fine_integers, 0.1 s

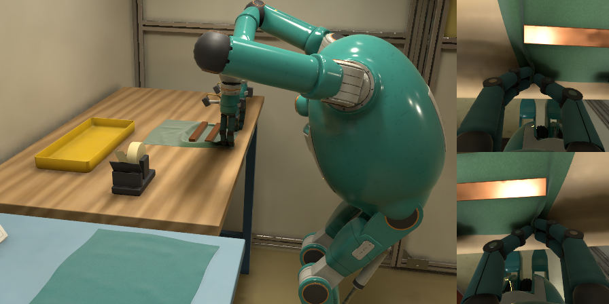R 376 -70 877, 1 1 -100, -1 -100 -1, 2, tips 0 -9 145, 12 10 146, -12 10 146. L 375 76 877, 0 0 -100, -1 -100 0, 2, tips 0 9 145, 12 -9 146, -12 -11 146. Base. Camera 147 1428 1364, 16 -92 -36, -98 -18 3
37589,-7011,87680,-31345,108,-173,184,0,-895,14519,1152,1009,14642,-1151,989,14596,37532,7629,87682,31390,-127,36,197,0,891,14509,1151,-911,14642,-1152,-1120,14625,0,0,0

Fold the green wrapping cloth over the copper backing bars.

37588,-6847,87476,-31366,107,-135,0,0,-495,14519,1151,509,14642,-1152,707,14595,37521,7453,87493,31394,-124,-2,0,0,491,14509,1151,-411,14642,-1152,-720,14625,-3,6,0
